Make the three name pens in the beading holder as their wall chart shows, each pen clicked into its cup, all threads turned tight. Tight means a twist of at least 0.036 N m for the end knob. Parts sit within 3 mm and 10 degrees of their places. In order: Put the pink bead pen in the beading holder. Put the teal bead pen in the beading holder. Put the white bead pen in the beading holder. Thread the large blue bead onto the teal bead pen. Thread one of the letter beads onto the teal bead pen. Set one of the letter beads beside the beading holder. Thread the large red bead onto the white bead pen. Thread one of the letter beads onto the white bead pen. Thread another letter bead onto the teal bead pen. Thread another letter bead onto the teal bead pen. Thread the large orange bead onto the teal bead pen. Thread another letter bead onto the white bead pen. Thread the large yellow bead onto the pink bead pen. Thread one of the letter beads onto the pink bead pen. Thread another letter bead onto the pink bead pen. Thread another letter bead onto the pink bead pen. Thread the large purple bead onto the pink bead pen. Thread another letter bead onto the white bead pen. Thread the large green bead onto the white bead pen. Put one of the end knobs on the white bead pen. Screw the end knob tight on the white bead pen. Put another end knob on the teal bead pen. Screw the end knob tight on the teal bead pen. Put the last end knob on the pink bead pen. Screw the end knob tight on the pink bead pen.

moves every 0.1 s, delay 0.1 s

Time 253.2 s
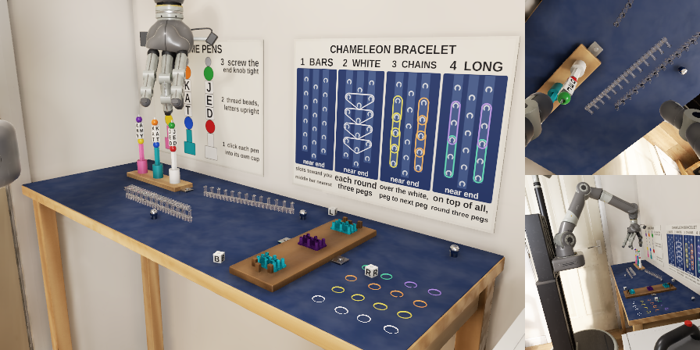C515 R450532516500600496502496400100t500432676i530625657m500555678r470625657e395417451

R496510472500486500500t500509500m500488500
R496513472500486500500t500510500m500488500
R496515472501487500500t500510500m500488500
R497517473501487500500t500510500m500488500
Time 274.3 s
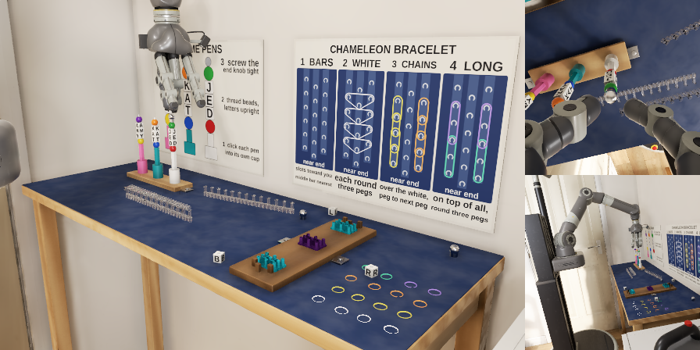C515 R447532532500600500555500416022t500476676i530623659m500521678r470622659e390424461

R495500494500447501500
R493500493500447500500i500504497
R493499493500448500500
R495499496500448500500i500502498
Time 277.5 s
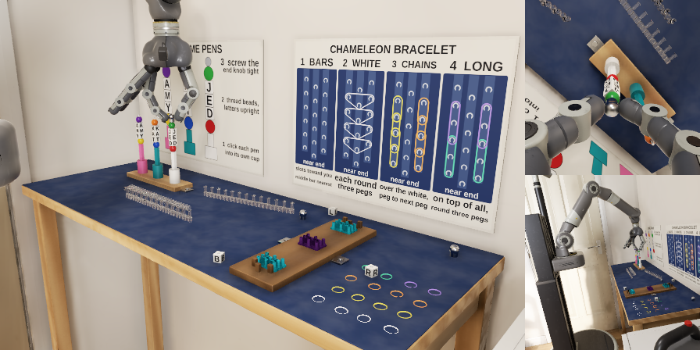C515 R446539532500600500400500497013t500480676i530625657m500516679r470625657e419421450

R500500500500525500500t500509497i500493506m500489495r500495504
R500500500501538500500t500511496m500486494r500491508
R500500500500547500500i500492506
R500499500500552500500i500492506m500486494r500492506
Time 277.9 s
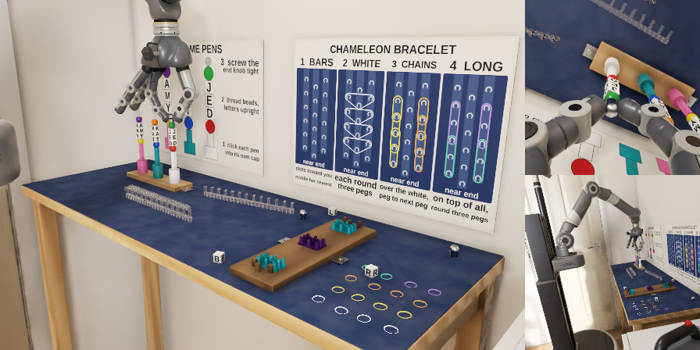C515 R446539532500600500409500542010t500481676i530619662m500514678r470619662e417421451

R501499501500554500500i500492506r500492506e485500507
R501499500500554500500i500492505r500492506
R500499500500554500500i500492505r500492505
R500499500500553500500i500492505r500496502
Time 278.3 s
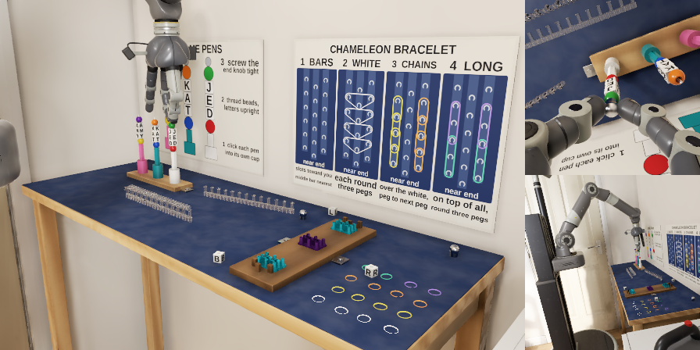C515 R446539532500600500470500595010t500481676i530609669m500514678r470610669e411421454

R500499500500553500500i500492505
R501499500500554500500i500492504r500496502
R501499499500554500500r500494503
R500500499500553500500
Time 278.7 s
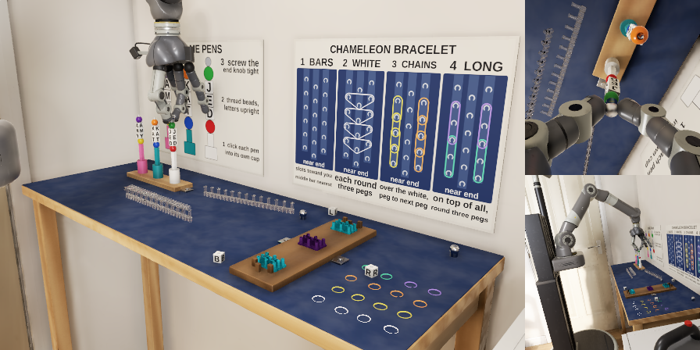C515 R447539532500600500550500586010t500481676i530599674m500514678r470604672e406422456

R500500499500554500500i500496502r500495503
R500499499500554500500r500495502e482504508
R500499499500554500500
R500499499500554500500
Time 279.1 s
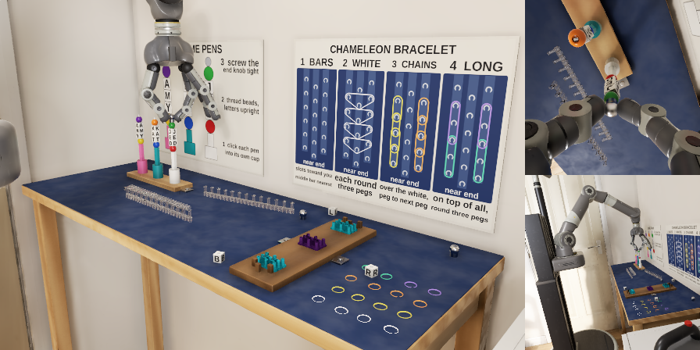C515 R447539532500600500598500521010t500481676i530595676m500515678r470597675e399423459

R500499499500553500500r500498501
R500499499500553500500
R499499499500554500500
R499499499499554500500
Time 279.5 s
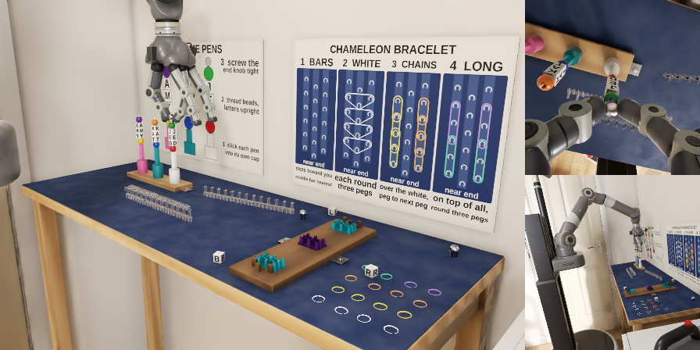C515 R447539532500600500581500441010t500481676i530595677m500514678r470595676e392426462

R500499500499553500500
R500500500500553499500
R499499499500554499500
R499499499500554500500
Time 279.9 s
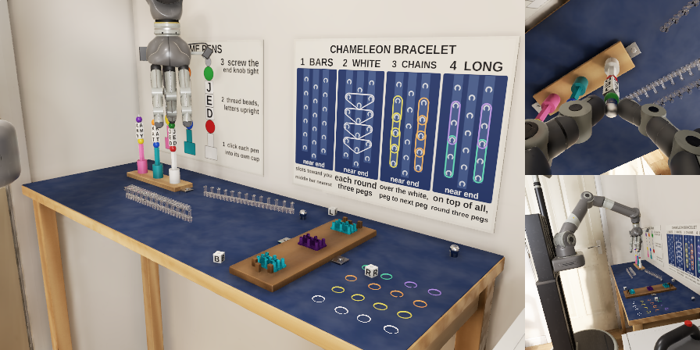C515 R447539532500600500511500401010t500481676i530595677m500514678r470595676e384430467

R500500500500553500500
R500499500500553500500e479520514
R499499500500552500500
R499499501500544500500
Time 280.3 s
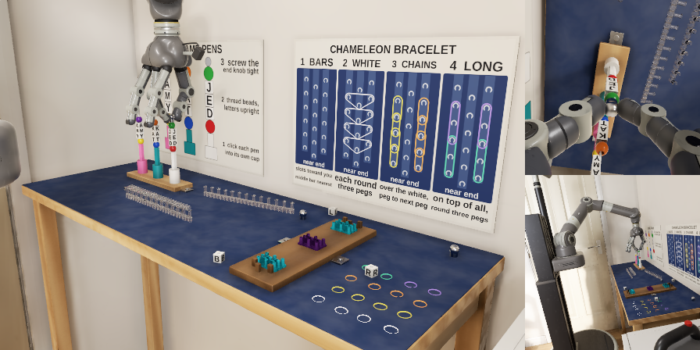C515 R446539532500600500434500425010t500481676i530595677m500514678r470595676e375437472

R500499500500534500500e487517510
R500499500500519500500
hold
R500499500500500500500
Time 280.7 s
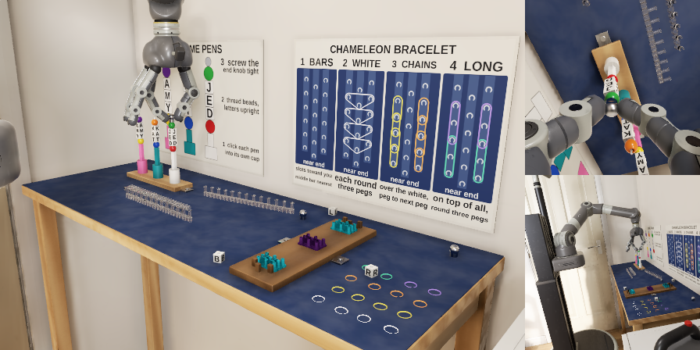C515 R446539532500600500409500459010t500481676i530595677m500514678r470595676e369444476

hold
Rt500508497m500489495
Rt500503499m500496498
R500500500t500499500m500501500
Rt500498500m500502500
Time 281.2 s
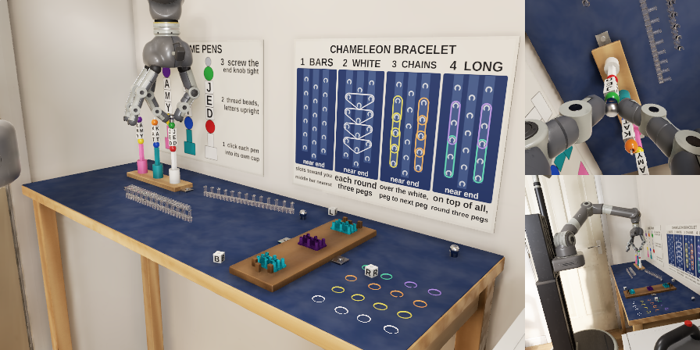C515 R446539532500600500409500459011t500481676i530595677m500515678r470595676e369444476

R500498500500498500500t500497500m500503500
R500493499500488500500t500496500m500504500
R500487499500475500500t500496500
R501486499500461500500t500498500i500512493m500503500r500512494
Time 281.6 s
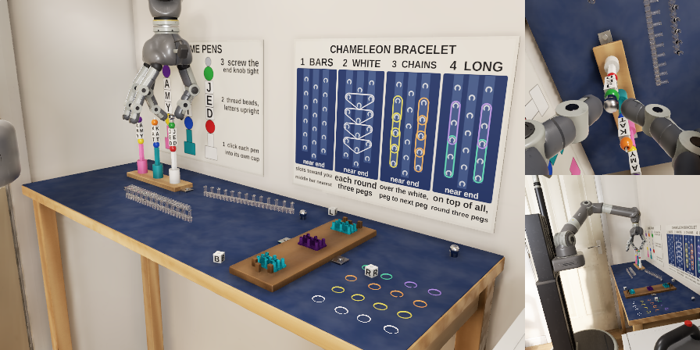C515 R446537532500600500415500447018t500478676i530595677m500519678r470595677e370442475

R501488499500450500500i500517491r500517491
R501493499500446500500i500520488r500517490
R501497500500445500500i500516489r500516489
R500500500500445500500i500513490r500513490
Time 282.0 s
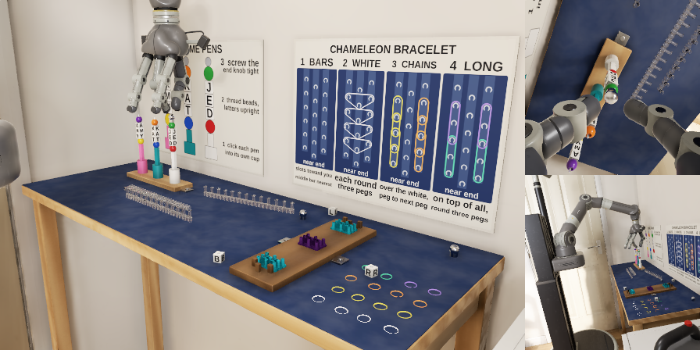C515 R447533532500600500476500403022t500476676i530613667m500521678r470611668e377433469

R500500500500445500500i500509492r500511491
R500499499500445500500i500506495
R499499499500445500500
R497500497500445500500
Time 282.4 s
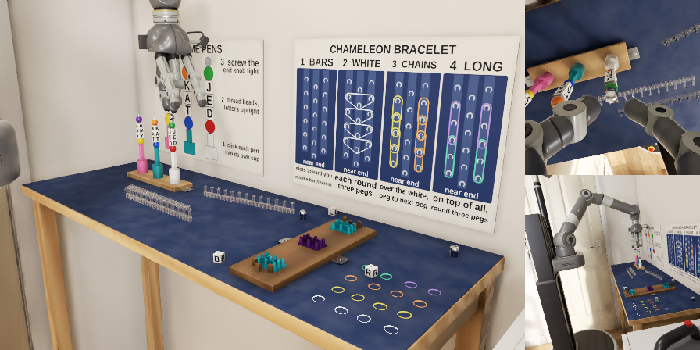C515 R447533532500600500558500418022t500476676i530624657m500521678r470623658e386426463

R495500494500445500500
R493499493500445501500e510489486
R493499493500445501500
R495500495500446500500
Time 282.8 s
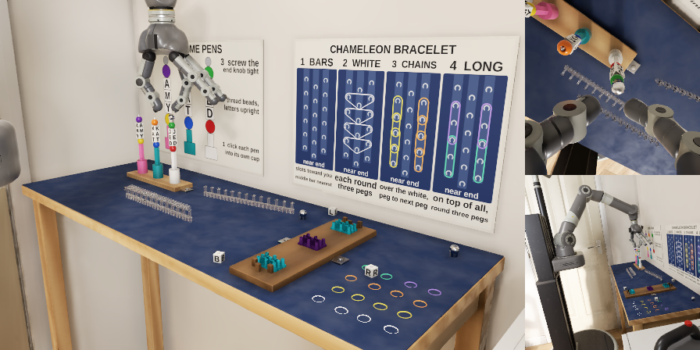C515 R444532529500600500600500491022t500476676i530625657m500521678r470624657e392421457

R499500498500447500500
R500500500500448500500
R500500501500448500500
R499500500500448500500
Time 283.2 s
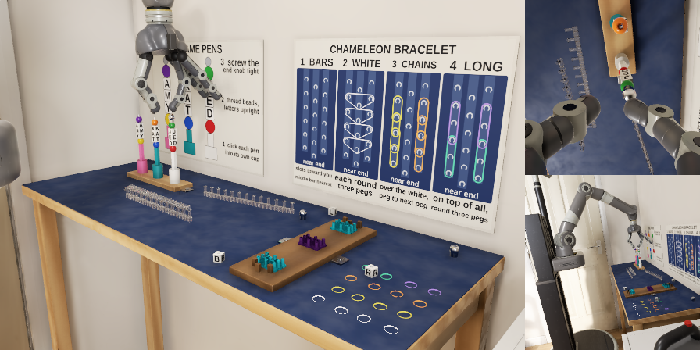C515 R443533529501600500574499567022t500476676i530625657m500521678r470624657e398418453

R500499500500448500500
R502499501499448500500
R504500504499449500500
R505500505500450501500
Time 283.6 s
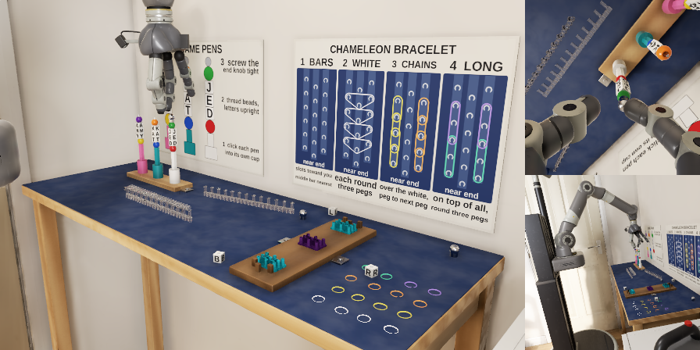C515 R444532529501600500503500600022t500476676i530625657m500521678r470624657e404418450

R504500505500450501500e511503500
R504500504500450500500
R504500504500450500500
R504501504500451500500
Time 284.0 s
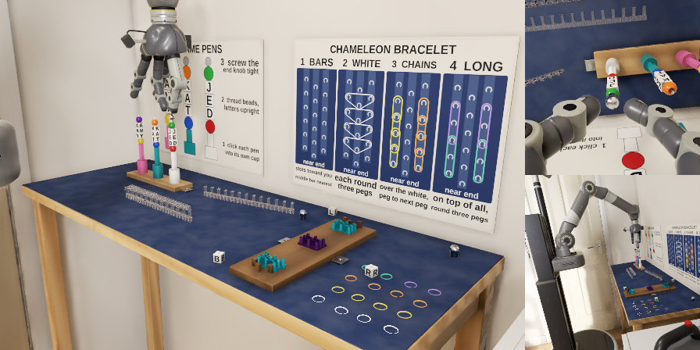C515 R445532531500600500432500573022t500476676i530625657m500521678r470624657e409419451

R503506502500458500500
R500510501500468500500
R499513500500483500500
R500513499
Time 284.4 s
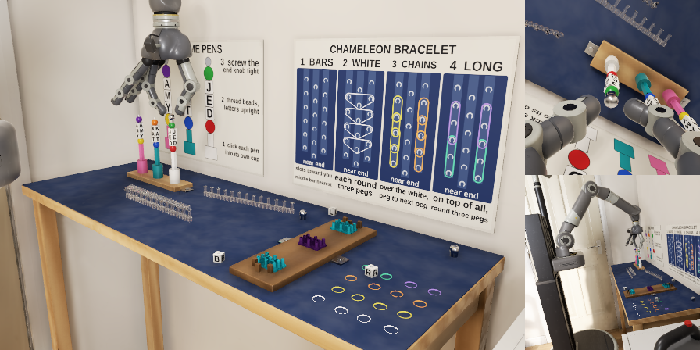C515 R446535532500600500403500524022t500476676i530625657m500521678r470624657e414420451

R500508499
hold
R500499500501500500500
hold
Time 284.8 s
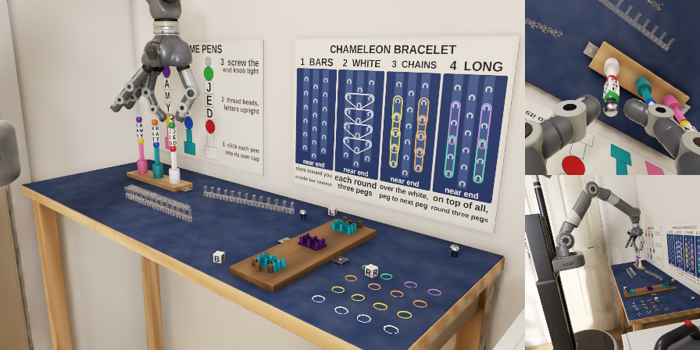C515 R446538532500600500403500523022t500476676i530625657m500521678r470624657e415421452

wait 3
R500500500
R500501501
hold
R500500500
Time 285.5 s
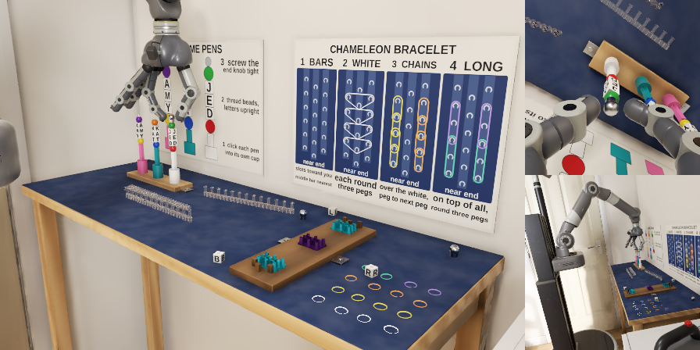C515 R446539532500600500403500523022t500476676i530625657m500521678r470624657e415421451

hold
hold
R500501499t500505500m500495500
hold
Rt500505500m500495500
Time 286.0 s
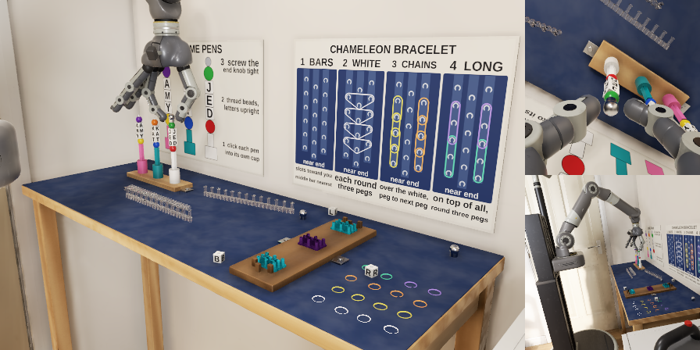C515 R446539532500600500403500523021t500477676i530625657m500520678r470624657e415421451

Rt500505500m500494500
R500500500t500500499m500494500
R500500500499502500500t500502499m500497499
R500501500499512500500t500506498i500496503m500492496r500497503
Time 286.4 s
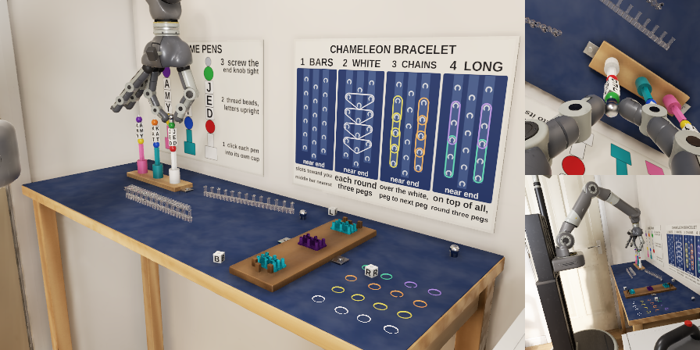C515 R446539532500600500403500523012t500481676i530625657m500516679r470624657e415421451

R501501500500525500500t500511496i500493506m500488494r500493506
R501500500500539500500t500511496i500493506m500486494
R500500500500548500500i500492506r500492506
R500500500500552500500i500492506m500485494r500492506
